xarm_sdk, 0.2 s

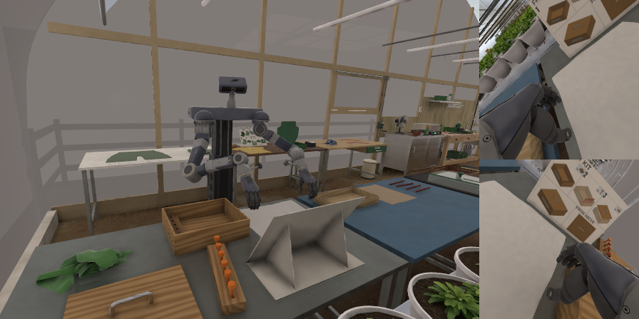R 552 -123 101, 0 0 -100, 100 -2 0, 58, tips 15 11 124, 21 83 125, 4 84 125, -12 84 122, -27 86 109. L 563 220 100, 0 0 -100, -100 3 0, 58, tips 15 -11 124, 21 -83 125, 4 -84 125, -12 -84 122, -27 -86 110. Base. Camera 1497 -720 589, -86 47 -23, 47 88 3
right.set_servo_cartesian([552.1, -123.1, 100.9, -179.9, 0.0, 88.6])
right.set_gripper_position(511)
right.move_thumb(15.2, 10.9, 124.3)
right.move_index(21.0, 83.2, 125.3)
right.move_middle(4.1, 84.0, 125.1)
right.move_ring(-12.4, 83.8, 121.7)
right.move_little(-27.4, 86.3, 108.8)
left.set_servo_cartesian([563.5, 220.4, 99.9, 179.9, -0.2, -91.5])
left.set_gripper_position(510)
left.move_thumb(15.3, -10.9, 124.3)
left.move_index(20.9, -83.2, 125.3)
left.move_middle(4.1, -83.9, 125.1)
left.move_ring(-12.4, -83.9, 121.6)
left.move_little(-27.4, -86.1, 109.7)
base.move(0.0, 0.0, 0.0)

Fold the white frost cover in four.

right.set_servo_cartesian([567.2, -123.8, 82.4, -179.9, 0.0, 88.6])
right.set_gripper_position(513)
right.move_thumb(15.3, 10.6, 124.3)
right.move_index(21.0, 83.6, 125.7)
right.move_middle(4.1, 83.8, 125.1)
right.move_ring(-12.5, 83.7, 121.7)
right.move_little(-27.5, 86.1, 109.7)
left.set_servo_cartesian([577.9, 218.9, 82.2, 179.9, -0.2, -91.6])
left.set_gripper_position(512)
left.move_thumb(15.5, -10.6, 124.3)
left.move_index(20.9, -83.6, 125.7)
left.move_middle(4.1, -83.7, 125.1)
left.move_ring(-12.4, -83.3, 121.6)
left.move_little(-27.5, -86.2, 109.7)
base.move(-0.1, -0.2, 0.0)
